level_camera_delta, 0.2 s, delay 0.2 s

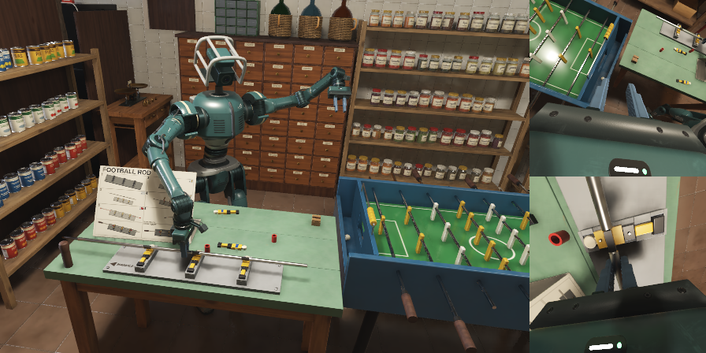R -265 866 1100, 0 100 0, -14 0 -99, 13. L 404 471 1785, 4 73 -68, -100 0 -6, 32. Base. Camera 927, 2 44 90, 100 -4 0

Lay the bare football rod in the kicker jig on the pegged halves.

R502503502501500501487 L500500501 B500500500
